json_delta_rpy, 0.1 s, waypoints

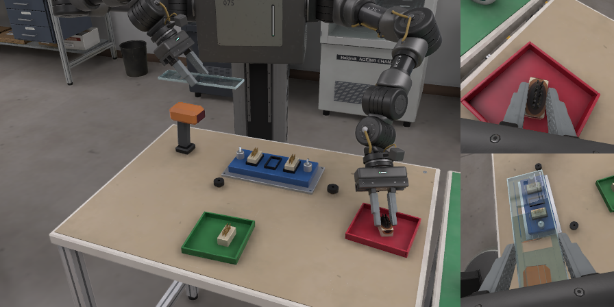R 503 -83 259, 15 63 -77, 97 -23 0, 56. L 763 399 28, 73 12 -67, 16 -99 0, 24. Camera 1684 246 744, -84 -18 -51, -18 98 -5

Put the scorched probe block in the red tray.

{"right": {"position": {"x": 0.0, "y": -0.4, "z": 0.0}, "rotation": {"roll": 0.1, "pitch": 0.0, "yaw": 0.0}, "grip": 0.42}, "left": {"position": {"x": -0.1, "y": 0.0, "z": 0.1}, "rotation": {"roll": -0.1, "pitch": 0.2, "yaw": -0.9}, "grip": 0.33}}
